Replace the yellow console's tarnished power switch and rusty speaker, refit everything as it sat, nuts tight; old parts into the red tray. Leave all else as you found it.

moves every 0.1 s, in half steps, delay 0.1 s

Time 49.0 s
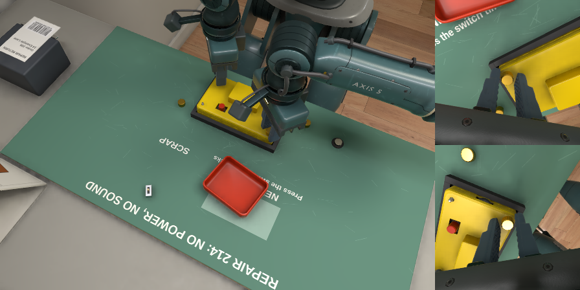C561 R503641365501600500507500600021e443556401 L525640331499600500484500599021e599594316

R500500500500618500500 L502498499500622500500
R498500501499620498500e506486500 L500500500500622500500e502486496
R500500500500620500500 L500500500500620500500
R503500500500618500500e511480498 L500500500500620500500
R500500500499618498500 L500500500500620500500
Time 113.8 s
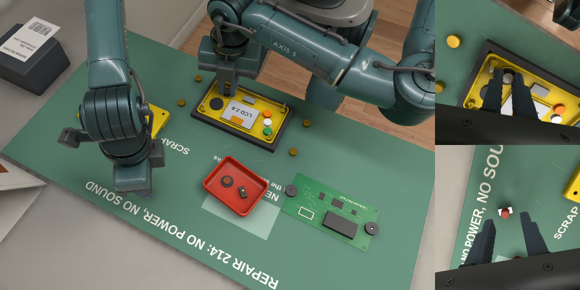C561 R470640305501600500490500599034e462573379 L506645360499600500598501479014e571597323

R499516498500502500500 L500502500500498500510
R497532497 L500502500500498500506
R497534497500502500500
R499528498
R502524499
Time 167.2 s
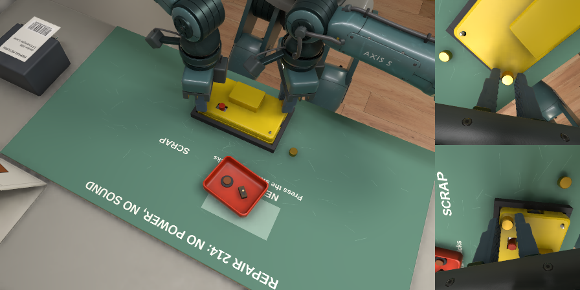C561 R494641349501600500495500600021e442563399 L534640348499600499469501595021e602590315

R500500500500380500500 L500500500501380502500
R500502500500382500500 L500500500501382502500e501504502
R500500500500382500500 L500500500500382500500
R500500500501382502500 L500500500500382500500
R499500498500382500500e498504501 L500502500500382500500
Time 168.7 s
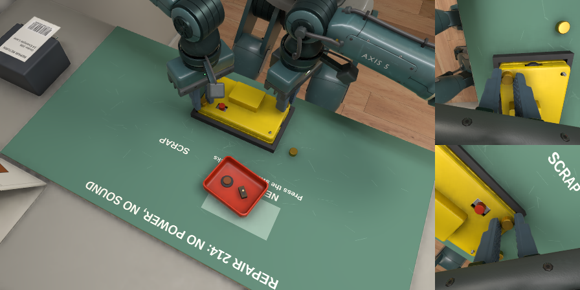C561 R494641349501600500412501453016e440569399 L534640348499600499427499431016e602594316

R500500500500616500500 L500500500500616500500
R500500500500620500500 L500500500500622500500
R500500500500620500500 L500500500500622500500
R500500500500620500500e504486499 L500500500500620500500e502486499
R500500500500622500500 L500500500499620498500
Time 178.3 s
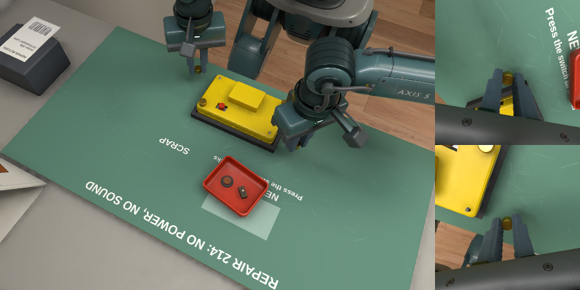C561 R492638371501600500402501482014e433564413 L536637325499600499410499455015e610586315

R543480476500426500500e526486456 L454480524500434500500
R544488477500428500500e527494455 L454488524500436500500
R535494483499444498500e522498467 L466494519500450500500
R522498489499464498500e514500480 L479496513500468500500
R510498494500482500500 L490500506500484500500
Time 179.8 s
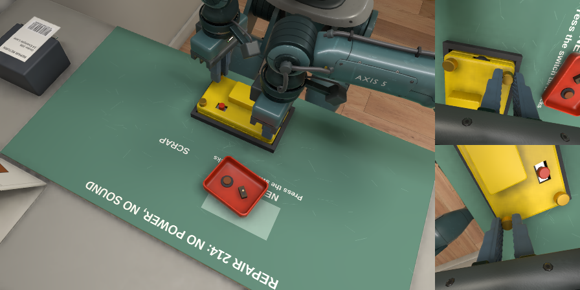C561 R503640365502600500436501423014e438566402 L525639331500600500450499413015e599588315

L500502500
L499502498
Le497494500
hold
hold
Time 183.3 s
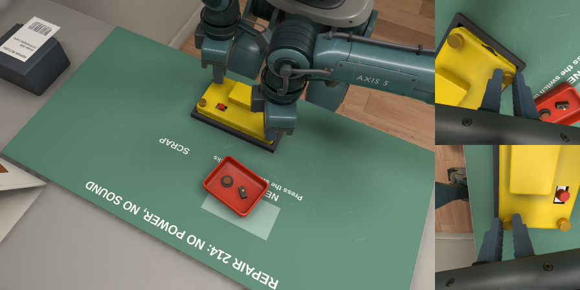C561 R503640365501600500477500403014e446549401 L525639331499600500496500400015e599584315

R500500500500492500510 L500500500500492500510
R500500500500450500507 L500500500500450500506e497494500
R500500500500406500500 L500500500500406500500
R500500500500386500500e489518499 L500500500500384500500
R500500500500382500500 L500500500500380500500
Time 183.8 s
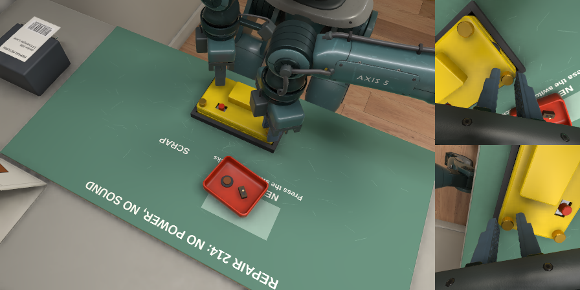C561 R503640366501600500524500403024e445552401 L525639331499600500541500409021e599583315

R499502498500380500500 L500502500500380500500
R499502498500380500500e493514501 L500502500500380500500
R500500500498382501500 L500500500499382498500
R500500500498380501500 L500500500499380498500e497498500
R500500500500380500500 L500500500500380500500
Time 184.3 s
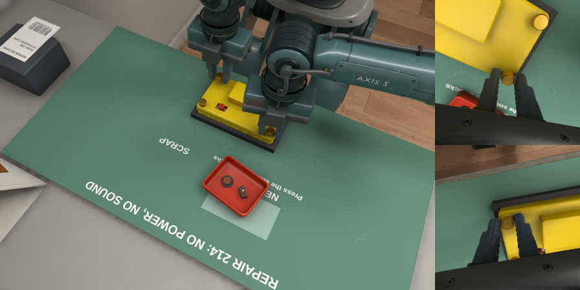C561 R503640365501600500598499478021e442556401 L525639331500600500600500497021e599584315

R500500500500380500500 L500500500500380500500
R500500500500380500500e496510501 L500500500500380500500e500500500
R500500500500380500500 L500500500500380500500
R500500500500380500500 L500500500500380500500
R500500500500382500500 L500500500500380500500
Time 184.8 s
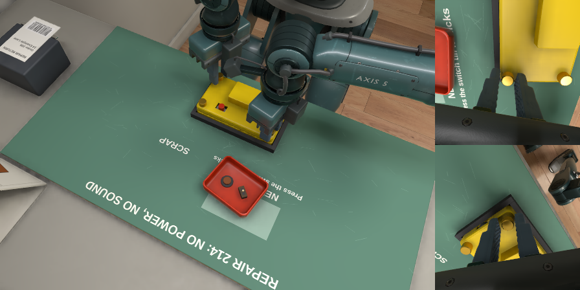C561 R503640365501600500562499578021e441560401 L525639331500600500546500589021e599585315

R500500500498380501500e497508500 L500500500500380500500e500498500
R500500500498380501500 L500500500500380500500
R500500500500382500500 L500500500500380500500
R500500500500382500500e496510501 L500500500500380500500
R500500500500380500500 L500500500500380500500
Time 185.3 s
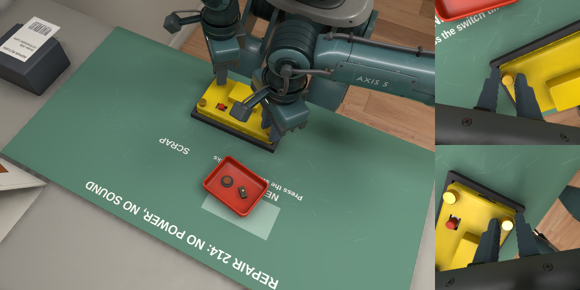C561 R503640365502600500458501591021e440563401 L525639331499600500441500581021e599586315

R500500500501380502500 L500500500500380500500e500498500
R500502500501380502500 L500500500500380500500
R500500500500380500500 L500500500500380500500
R500500500500380500500e497506503 L500500500500380500500
R500500500500388500500 L500500500500388500500e500502500
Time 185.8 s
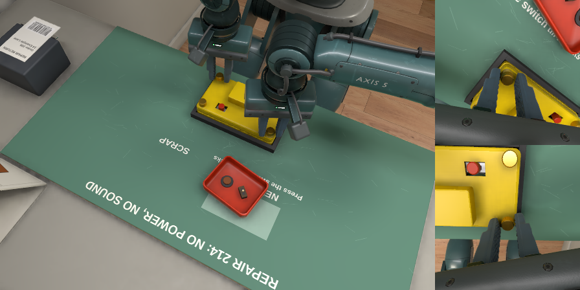C561 R503640365501600500400501502021e439565401 L525639331499600500402499482021e599587315

R500500500500430500500 L500500500500428500500
R500500500500474500500
L500500500500496500500
R500500500
R500500500500510500479 L500500500500508500479
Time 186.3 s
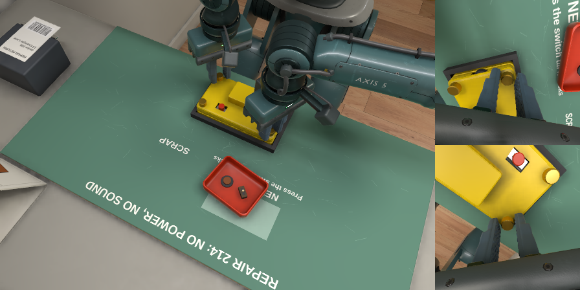C561 R503640365501600501409501460021e439565401 L525639331499600500418499443021e599587315

R500500500500550500500 L500500500500550500500
R500500500500594500500 L500500500500594500500
R500500500500616500500e506486500 L500500500500616500500e498492501
R500500500500620500500 L500500500500620500500
R500500500500620500500 L500500500500620500500
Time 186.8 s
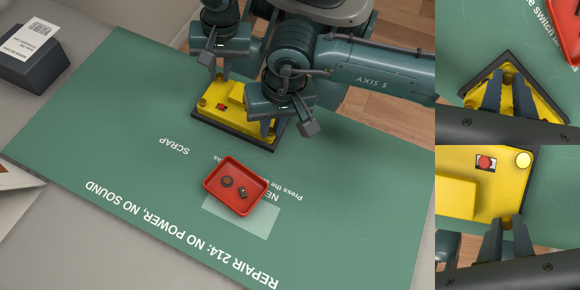C561 R503640365501600500401501517015e439564401 L525639331499600500400499497015e599586315

R500500500500620500500 L500500500500620500500
R500500500500620500500e503488500 L500500500500620500500e500494500
R500500500500620500500 L500500500500620500500
R500500500500620500500 L500500500500620500500
R500500500500620500500e503488500 L500500500500620500500
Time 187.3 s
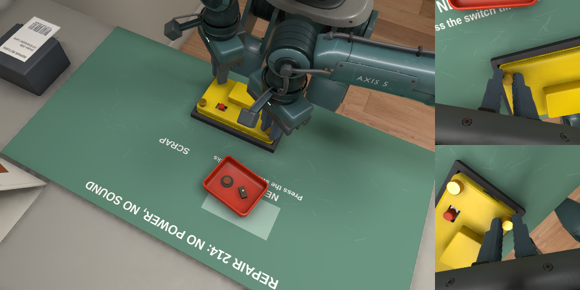C561 R503640365501600500482500598015e440562401 L525639331499600500463500593015e599585315

R500500500500620500500 L500500500500620500500
R500500500500620500500 L500500500500620500500e500492500
R500500500499620498500 L500500500500620500500
R500500500499620498500e504486502 L500500500500622500500
R500500500500620500500 L500500500500620500500
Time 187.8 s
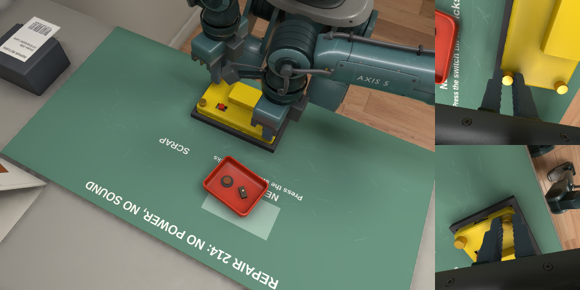C561 R503640365501600500573499568015e441559401 L525639331499600500559501581015e599584315

R500500500502620499500e506486500 L500500500500620500500
R500500500502620499500 L500500500500620500500
R500500500500620500500 L500500500500620500500
R500500500500620500500e508482501 L500500500500620500500e497492500
R500500500500618500500 L500500500500618500500
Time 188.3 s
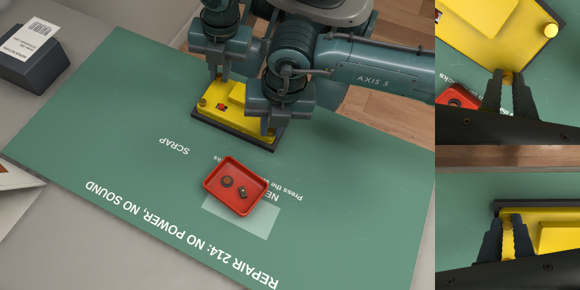C561 R503641365501600500593499463015e443556401 L525639331499600500598501482015e599585315

R500500500500620500500 L500500500500620500500
R500500500500620500500e509484498 L500500500500620500500
R500500500500620500500 L500500500500620500500
R500500500500610500500e510480499 L500500500500610500500
R500500500500570500500 L500500500500570500500
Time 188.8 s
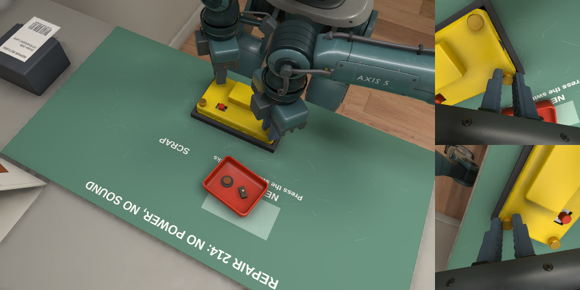C561 R503641365501600500498500400015e446550401 L525639331499600500518500402015e599584315

hold
R500500500499504498500 L500500500500504500500
hold
R500500500500500500500
R500500500500492500510 L500500500500492500510
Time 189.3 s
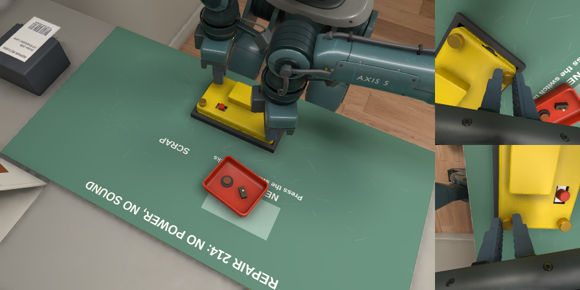C561 R503641365501600500477500403015e446549401 L525639331499600500497500400015e599584315

R500500500500450500506 L500500500500450500506
R500500500500406500500 L500500500500406500500e500498500
R499500498500386500500 L500500500500386500500
R500500500498382501500 L500500500500382500500
R500500500498380501500 L500502500500380500500e497496500
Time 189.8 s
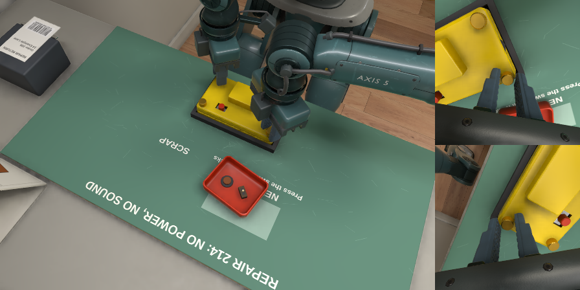C561 R503640365502600500534500406021e444552401 L525639331499600500552500415021e599584315

R500500500500380500500e496512501 L500500500499380498500
R500500500501380502500 L500498500499380498500
R500500500498380501500 L500500500500380500500
R500502500500380500500 L500502500500380500500
R500500500500380500500e496510501 L500500500500380500500
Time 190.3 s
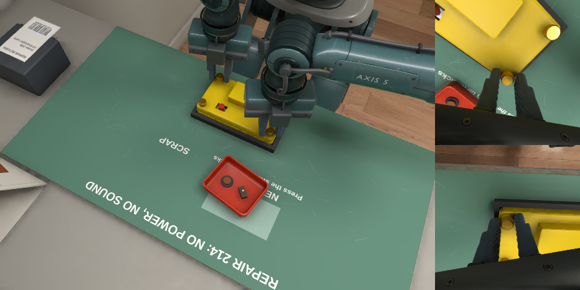C561 R503641365501600500600499501021e442558401 L525639331500600500598500520021e599584315

R500500500500380500500 L500500500500380500500
R500498500498380501500 L500500500500380500500
R500500500500380500500 L500500500500380500500e500498500
R500500500500380500500 L500500500500380500500
R500500500500380500500e496508501 L500500500500380500500
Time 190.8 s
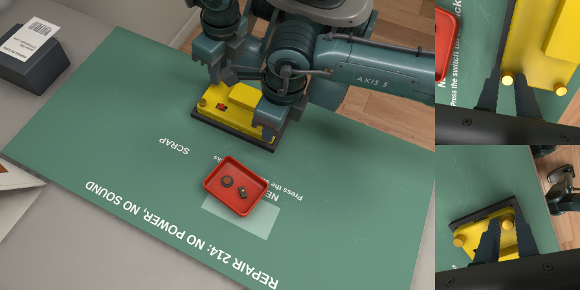C561 R503641365501600500543499590021e440561401 L525639331499600500525500597021e599585315

R500500500500382500500 L500500500500382500500
R500500500500380500500 L500500500500380500500
R500500500500380500500e496510501 L500500500500380500500
R500500500498380501500 L500500500500380500500e500498500
R500500500498380501500 L500500500500380500500
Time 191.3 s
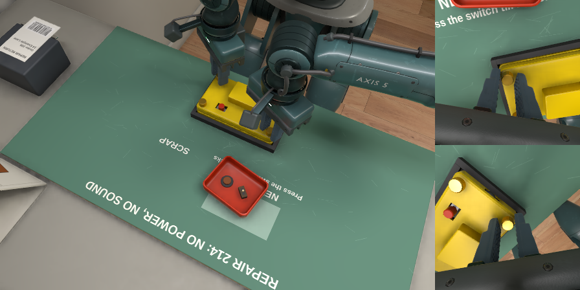C561 R503640365501600500438501579021e440563401 L525639331499600500424499565021e599586315

R498500501500382500500 L500500500500382500500
R500502500501380502500e496506501 L498500501500380500500
R500500500501380502500 L500500500500380500500e496502501
R500500500500390500500 L500500500500390500500
R500500500500430500500 L500500500500428500500
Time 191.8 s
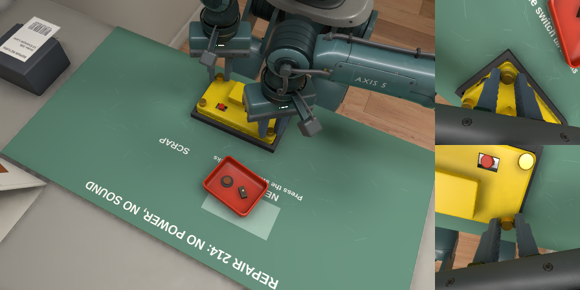C561 R503640366501600500400501490021e439565401 L525639331499600500404499471021e599587315

R500500500500474500500
hold
R500500500
R500500500500508500479 L500500500500508500479
R500500500500550500500 L500500500500550500500
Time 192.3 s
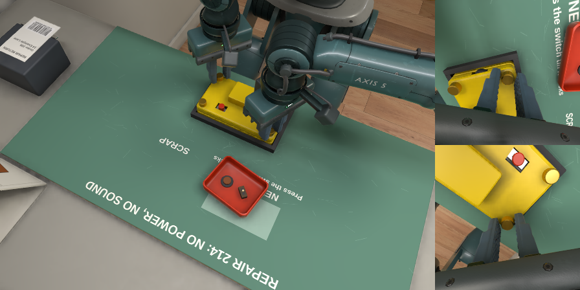C561 R503640365501600500408501460021e439565401 L525639331499600500418499443021e599587315

R500500500500594500500e503492500 L500500500500594500500e499492498
R500500500500614500500 L500500500500614500500
R500500500500620500500 L500500500500620500500
R500500500500620500500e504488499 L500500500500620500500
R500500500500620500500 L500500500500620500500
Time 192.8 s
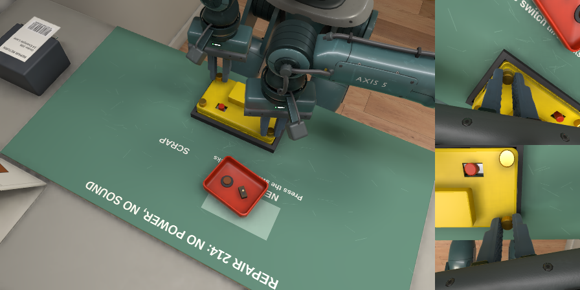C561 R503640366501600500412501547015e439563401 L525639331499600500404499529014e599586315

R500500500500622500500 L499500498500622500500e497490500
R500500500500620500500e503490500 L499500498500620500500
R500500500500620500500 L499500498500620500500
R500500500499620498500e503488500 L499500498500620500500
R500500500499620498500 L498500501500620500500
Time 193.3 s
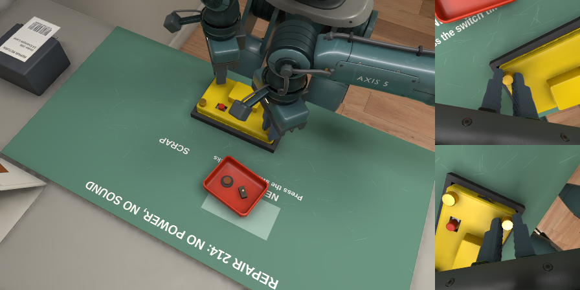C561 R503640365501600500504500600015e440561401 L525639331499600500485500599014e599585315

R500500500500620500500e503488500 L498500501500620500500
R500500500500622500500 L498500501500622500500
R500500500500620500500e507484499 L498500501500620500500
R500500500499620498500 L498500501500620500500
R500500500499620498500 L498500501500620500500e500494500
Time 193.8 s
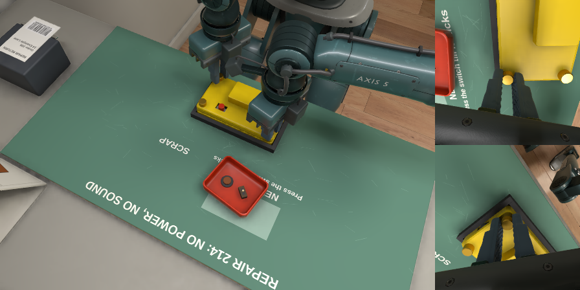C561 R503640365501600500587499550015e442558401 L525639331499600500575501566014e599585315

R500500500502620499500 L498500501500620500500
R500500500502620499500 L498500501500622500500
R500500500500620500500e507486502 L498500501500620500500
R500500500499620498500 L500500500500620500500e500496500
R500500500499620498500 L500500500500620500500
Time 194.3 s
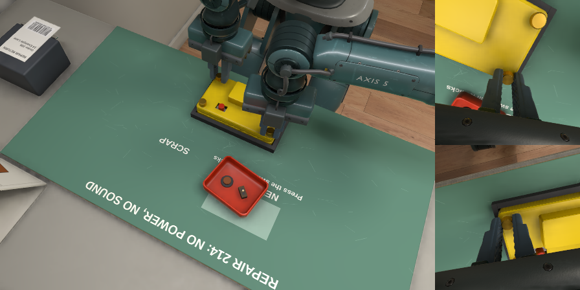C561 R503641365501600500576499436015e443554401 L525639331499600500588500452014e599584315

R500500500500620500500e510480499 L500500500500620500500
R500500500500618500500 L500500500500618500500
R500500500500610500500 L500500500500610500500
R500500500500570500500 L500500500500570500500
R500500500500526500500 L500500500500526500500
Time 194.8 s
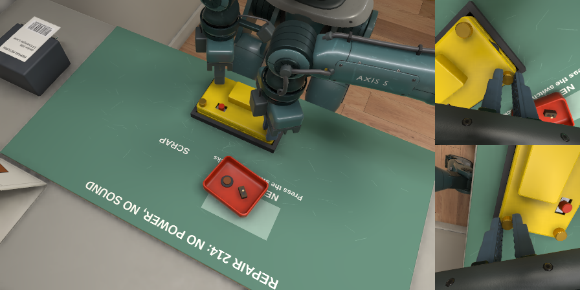C561 R503641365501600500482500402015e446550401 L525639331499600500502500400014e599584315

hold
hold
R500500500500450500510e497502500 L500500500500450500510e500492500
R500500500500400500506 L500500500500402500507
R500500500500382500500 L500500500500382500500
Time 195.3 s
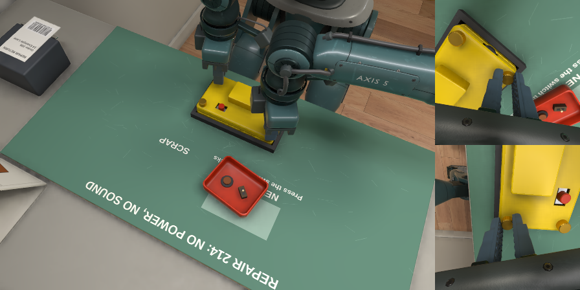C561 R503640365501600500502500400020e445551401 L525639331499600500521500402020e599583315

R500500500500380500500 L500500500500380500500
R500500500500380500500 L500500500500380500500e500500500
R500500500500380500500 L500500500500380500500
R500500500500380500500 L500500500500380500500
R500502500500382500500e494512502 L500500500500380500500e499500498
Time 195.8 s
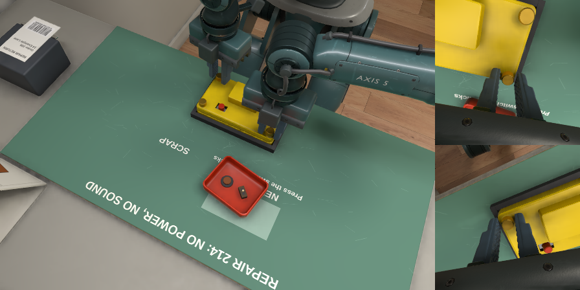C561 R503640366501600500591499458021e442556401 L525639331499600500597501476021e599585315

R500500500498380501500 L500500500500380500500
R500500500498380501500 L500500500500380500500
R500500500500380500500e496510501 L500500500500380500500e500500500
R500500500500380500500 L500500500500380500500
R500500500500380500500 L500500500500380500500
